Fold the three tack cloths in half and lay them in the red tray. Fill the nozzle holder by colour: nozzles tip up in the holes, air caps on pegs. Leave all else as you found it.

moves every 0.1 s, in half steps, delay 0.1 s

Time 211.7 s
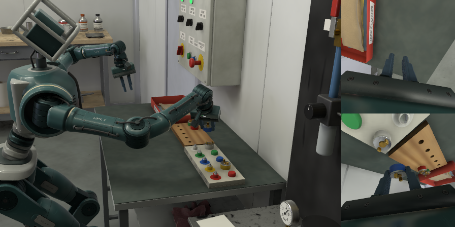C520 R541646617519582554405501532036e474621542 L449636715520598505405521476020e372598744

R519510412499500502497
R518512414500500500497
R517514418
R518514424
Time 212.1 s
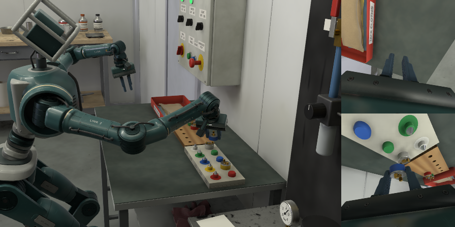C520 R544648598518582554405500532036e471621532 L449636715520598505405521476020e372598744

R517512436
R515514444
R510518455
R504522470
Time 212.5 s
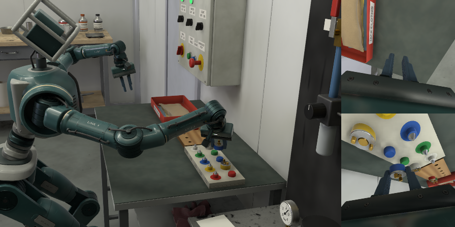C520 R548651584518582554405500532036e469622527 L449636715520598505405521476020e372598744

R502522486
R501520498
R499514502
R499506502
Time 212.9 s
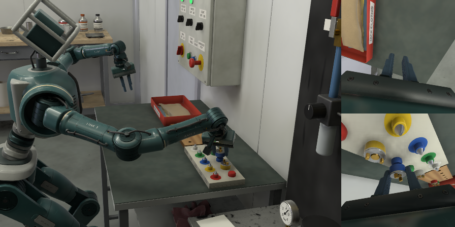C520 R549655579518582554405500532036e468624526 L449636715520598505405521476020e372598744

hold
hold
R500502500
R500504500
R500508500
